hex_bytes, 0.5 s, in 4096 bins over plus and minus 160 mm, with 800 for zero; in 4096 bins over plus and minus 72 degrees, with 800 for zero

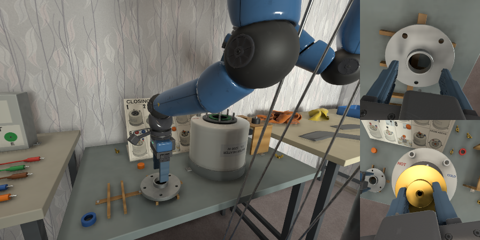R 173 -14 673, -27 93 26, 70 0 72, 41. L -58 320 496, -1 100 -1, 37 -1 -93, 70. Base. Camera 394, 1 27 96, 100 -2 0

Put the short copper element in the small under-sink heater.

63C801C5B800800800AB980080080080080080042A800800800
